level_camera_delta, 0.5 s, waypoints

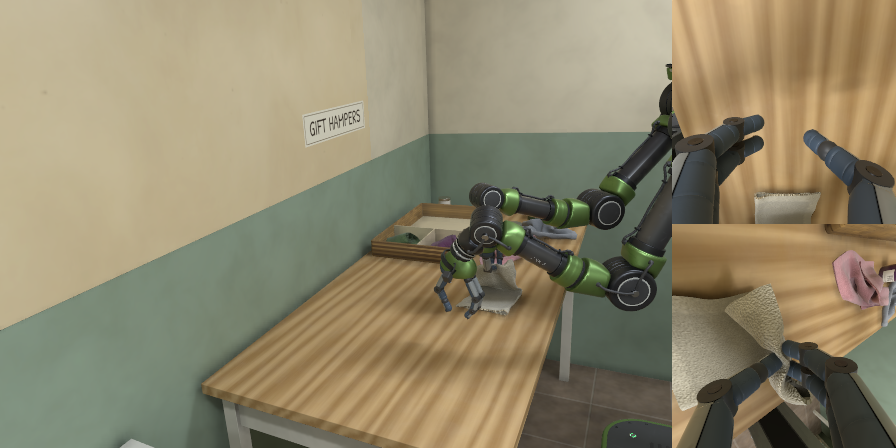R 417 612 1465, 32 81 48, 45 -58 68, 0, tips 0 -10 144, 12 6 148, -12 7 148. L 256 614 1206, 0 100 0, -79 0 61, 39, tips 0 28 145, 12 -28 147, -12 -27 146. Base. Camera 1500, -2 29 96, 100 8 0

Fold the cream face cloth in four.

R484514475511500493500t500515493i500484492m500485493 L500500500500501500501t500500500i500500500m500499500 B500500500
